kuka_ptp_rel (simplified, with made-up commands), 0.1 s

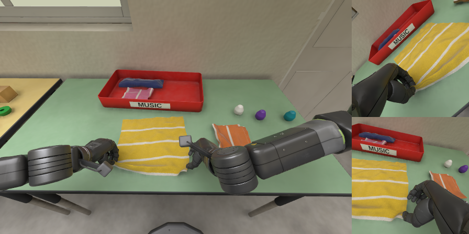R joints 96 36 -104 142 40 -86 139, 362 -50 63, 3 41 -91, 94 -31 -11, 33, tips 15 23 124, 21 70 125, 4 71 125, -12 71 122, -28 73 109. L joints 90 74 -102 143 38 -65 71, 369 226 34, 0 0 -100, -98 18 0, 0, tips 16 -43 122, 22 -56 125, 4 -54 124, -12 -52 122, -27 -53 109. Torso joints 209. Base. Head 0 40. Camera 139 1 515, 68 0 -73, 0 -100 0

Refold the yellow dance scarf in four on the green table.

R: PTP_REL {A1 1.66, A2 -0.68, A3 0.50, A4 -0.83, A5 3.26, A6 0.21, A7 -3.00}
R: GRIP(33.2)
L: PTP_REL {A1 -0.10, A2 -0.08, A3 -0.05, A4 -0.05, A5 -0.13, A6 0.01, A7 0.07}
